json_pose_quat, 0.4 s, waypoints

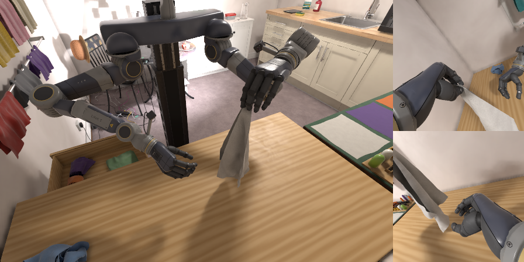R 497 -103 943, 14 84 -53, 99 -11 9, 26, tips 15 26 124, 21 67 125, 4 67 125, -13 68 122, -28 70 109. L 561 41 1177, 22 -55 -81, -31 75 -59, 0, tips 15 -43 123, 21 -55 125, 4 -53 125, -13 -50 122, -28 -52 110. Base. Camera 879 -232 1449, -69 27 -67, 39 92 -3
{"right": {"position": [0.497, -0.103, 0.943], "rotation": [0.295, -0.635, -0.601, -0.387], "gripper": 0.026, "thumb": [0.015, 0.026, 0.124], "index": [0.021, 0.067, 0.125], "middle": [0.004, 0.067, 0.125], "ring": [-0.013, 0.068, 0.122], "little": [-0.028, 0.070, 0.109]}, "left": {"position": [0.561, 0.041, 1.177], "rotation": [0.059, -0.184, 0.933, -0.305], "gripper": 0.000, "thumb": [0.015, -0.043, 0.123], "index": [0.021, -0.055, 0.125], "middle": [0.004, -0.053, 0.125], "ring": [-0.013, -0.050, 0.122], "little": [-0.028, -0.052, 0.110]}, "base": [0.000, 0.000, 0.000]}

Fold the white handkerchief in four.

{"right": {"position": [0.498, -0.106, 0.944], "rotation": [0.303, -0.622, -0.614, -0.380]}, "left": {"position": [0.559, 0.038, 1.177], "rotation": [0.043, -0.139, 0.941, -0.307], "thumb": [0.016, -0.048, 0.121], "index": [0.020, -0.050, 0.123], "middle": [0.004, -0.054, 0.124], "ring": [-0.013, -0.051, 0.122]}}
